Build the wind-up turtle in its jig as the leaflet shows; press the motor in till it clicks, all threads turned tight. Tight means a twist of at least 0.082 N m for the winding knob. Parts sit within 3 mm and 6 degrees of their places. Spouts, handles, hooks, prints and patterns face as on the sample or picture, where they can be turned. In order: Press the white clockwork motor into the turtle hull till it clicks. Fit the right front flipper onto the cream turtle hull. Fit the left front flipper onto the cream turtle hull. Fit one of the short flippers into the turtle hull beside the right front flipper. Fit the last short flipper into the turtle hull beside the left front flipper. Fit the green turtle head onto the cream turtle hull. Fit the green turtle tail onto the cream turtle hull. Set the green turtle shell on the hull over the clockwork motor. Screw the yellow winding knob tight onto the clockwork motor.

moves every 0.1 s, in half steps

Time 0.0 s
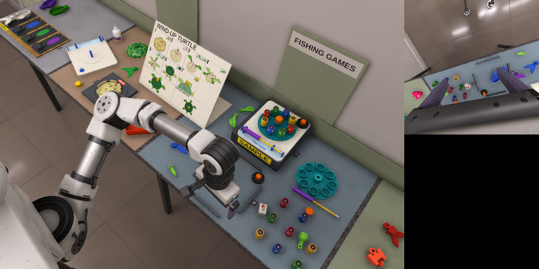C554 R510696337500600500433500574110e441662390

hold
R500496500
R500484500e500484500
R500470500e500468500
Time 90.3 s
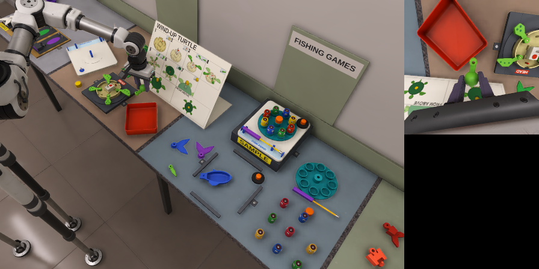C554 R439733482500600500408500539029e352652496

B497536500
B497535500
B498533500
B498532500
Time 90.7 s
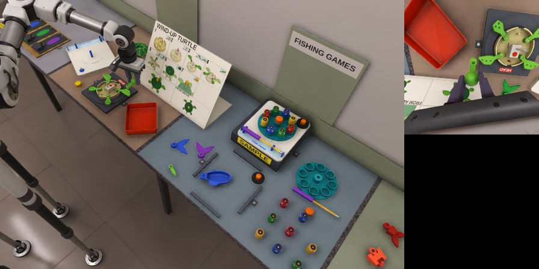C554 R430733491500600500408500539029e342652506

B497530500
B497529500
B498527500
B498526500
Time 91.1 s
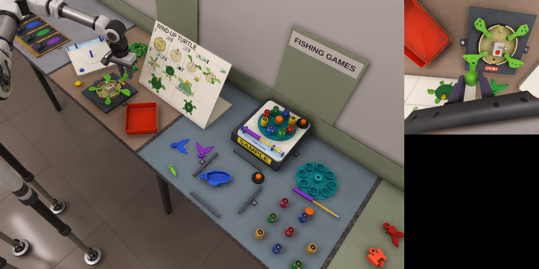C554 R419733500500600500408500539029e333652514

B498524500
B498522500
B499519500
B499518500
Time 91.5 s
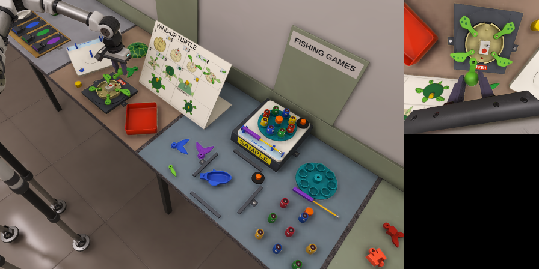C554 R413733507500600500408500539029e326652521

B499516500
B498514500
B499512500
B499510500
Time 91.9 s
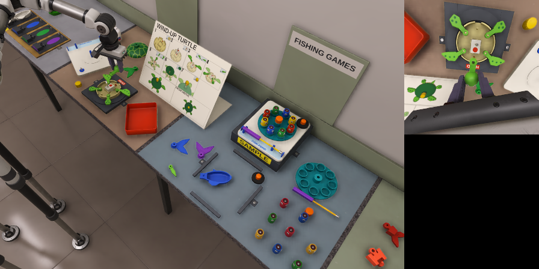C554 R408733511500600500408500539029e321652525

B500508500
B499506500
B500505500
hold
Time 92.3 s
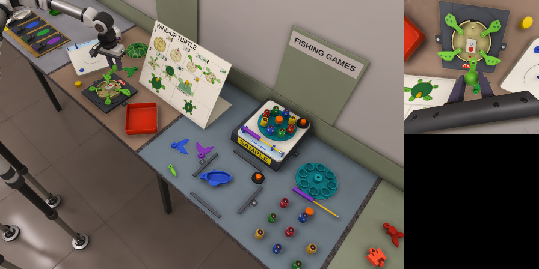C554 R406733513500600500408500539029e319652526

hold
hold
hold
hold
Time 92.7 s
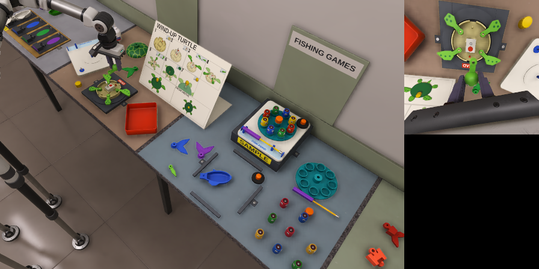C554 R406733513500600500408500539029e319652527

hold
R504514502
R510532501
R514550503500502500500
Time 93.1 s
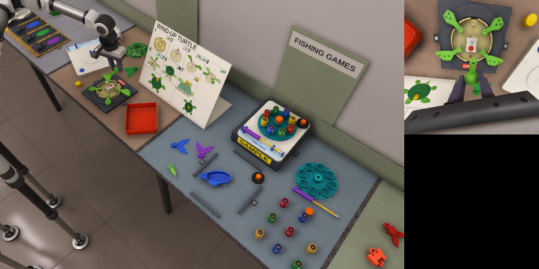C554 R408737513500600500408500540029e321654527

R514558503
R510550501
R504534500
R502516502
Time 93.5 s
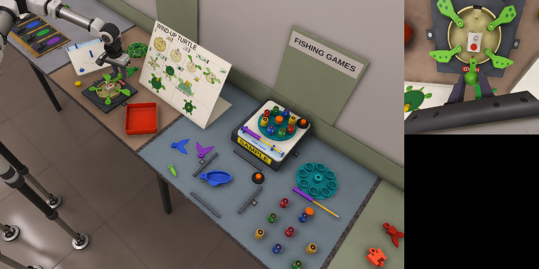C554 R409746513500600500408500540029e324659528

R500506500
hold
hold
R500508498500504500500
R500518494500506500500
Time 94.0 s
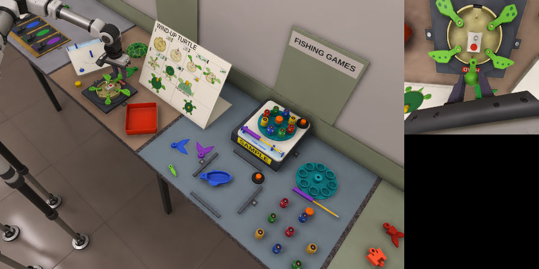C554 R409747513500600500408500540029e324660528

R500522494
R500518498
R500516500
R500516500
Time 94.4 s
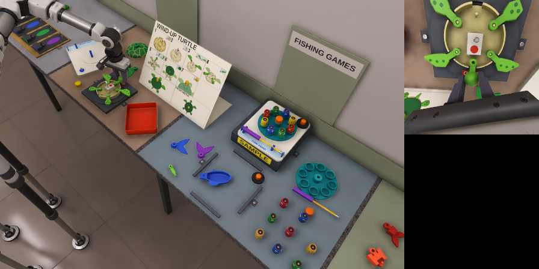C554 R409751513500600500410500543029e325662528

R500512500
hold
hold
R500500500500500500510
R500500500500500500509
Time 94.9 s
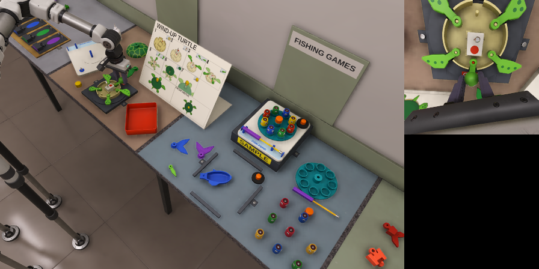C554 R409753513500600500409500543029e325663528

hold
hold
hold
hold
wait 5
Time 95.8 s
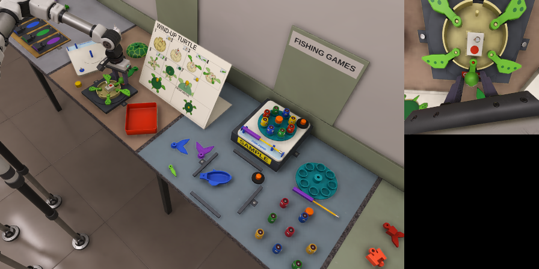C554 R409753513500600500409500543038e325663528

R500480500
R502460494500496500500
R502448470500478500500
R506450441500456500500
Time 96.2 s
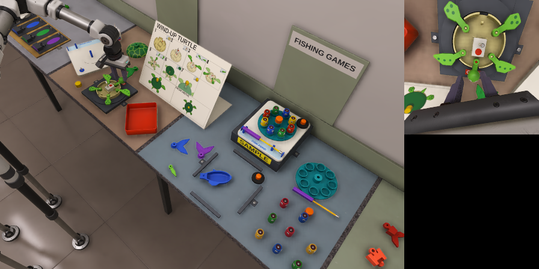C554 R410745509500600500406500533038e325659528

R511464411500434500500
R513480393500420500497
R515492385500412500500
R517494385500410500500
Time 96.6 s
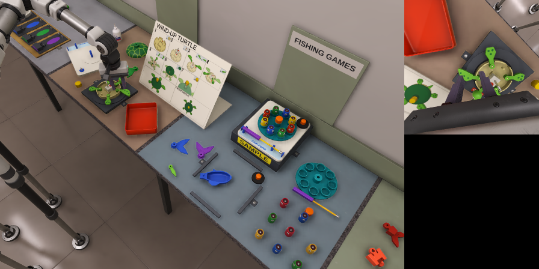C554 R412741487500600501403500477035e333654526

R521496386500410498500
R525496388500410498500
R529496392498408498500
R533496394498408500500
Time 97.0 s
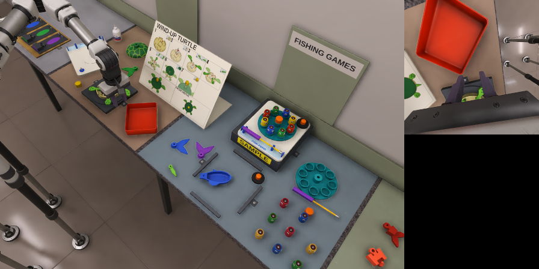C554 R417740464500600500435500424035e350653521

R538498397498410500500
R544498399500410498500
R548498403500410498500
R552500405500410500497
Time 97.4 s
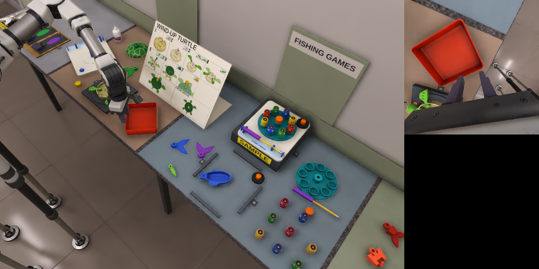C554 R426740444500600500493500400035e369653512

R556502406500408500500
R560502408500408498500
R565502412500410498500
R569502416500410498500
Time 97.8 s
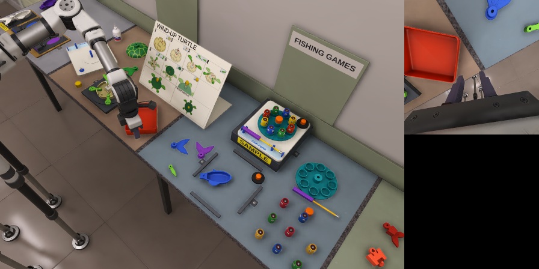C554 R437740427500600500548500412035e386655497

R575504417500410498500
R579504421500410498500
R583504423500410498500
R587506424500410498500
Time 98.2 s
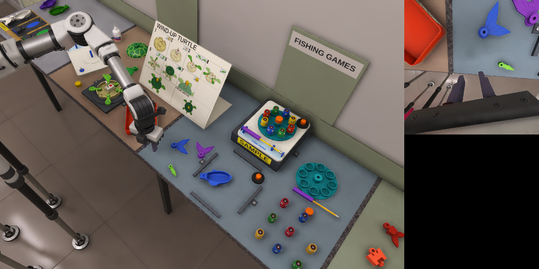C554 R455741408500600500594500465032e399658479

R590506426500410498500
R590508430500414498500
R580514441500424498500
R565522452500438498500
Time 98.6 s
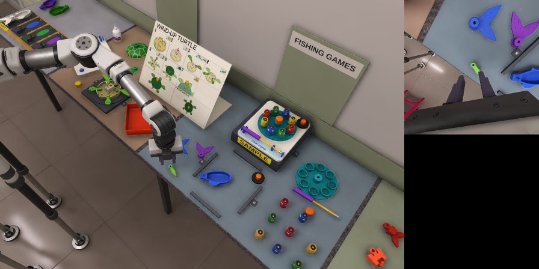C554 R472743395499600500598501522032e407664457

R540530473500462498500
R519532489500484498500
R506522500
hold
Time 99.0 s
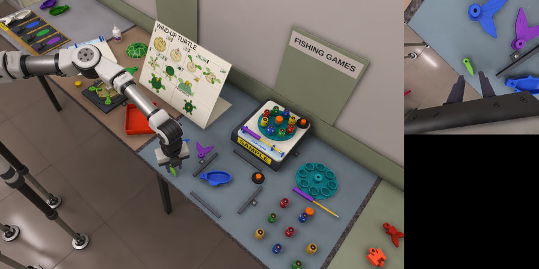C554 R476748392500600500594500534032e409669449

R500500502500500500500
hold
hold
R498514500500498500496
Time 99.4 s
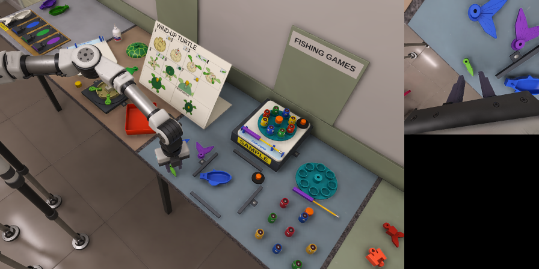C554 R476748392500600500594500534032e409669449

R496526502500496500493
R494538502
R496538502
R498534500
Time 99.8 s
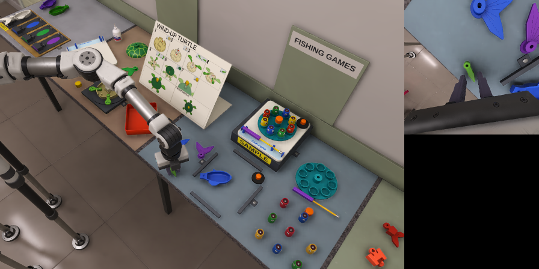C554 R475756392500600500593500536025e409672449

R500524500
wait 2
R500500500
hold
R500500500500498500491
